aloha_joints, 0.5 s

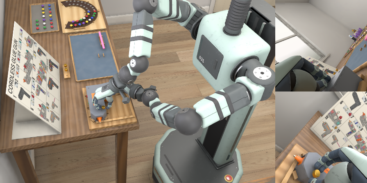R joints 124 -2 43 97 58 3 29, 543 -84 68, -1 0 -100, 89 -45 -1, 22, tips 13 22 104, 20 56 105, 5 57 105, -8 34 55. L joints 84 7 52 99 -38 28 -101, 445 -196 60, 34 -65 -68, -31 60 -73, 0, tips 12 -40 102, 19 -43 106, 3 -42 106, -11 -39 102. Torso joints 667. Base. Camera 834 740 1096, -32 -60 -73, -90 43 4
[1.460, 0.129, 0.906, 1.727, -0.656, 0.489, -1.757, 0.00, 0.012, -0.040, 0.102, 0.019, -0.043, 0.106, 0.003, -0.042, 0.106, -0.011, -0.039, 0.102, 2.159, -0.028, 0.742, 1.695, 1.014, 0.053, 0.512, 0.27, 0.013, 0.022, 0.104, 0.020, 0.056, 0.105, 0.005, 0.057, 0.105, -0.008, 0.034, 0.055, 0.667, 0.000, 0.000, 0.000]

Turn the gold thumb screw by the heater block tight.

[1.450, 0.125, 0.899, 1.709, -0.643, 0.482, -1.748, 0.00, 0.013, -0.040, 0.102, 0.018, -0.036, 0.103, 0.003, -0.038, 0.104, -0.010, -0.038, 0.102, 2.201, 0.333, 0.541, 1.783, 0.212, -0.006, -0.783, 0.27, 0.013, 0.022, 0.104, 0.020, 0.056, 0.105, 0.005, 0.057, 0.105, -0.008, 0.034, 0.055, 0.666, 0.000, 0.000, 0.000]
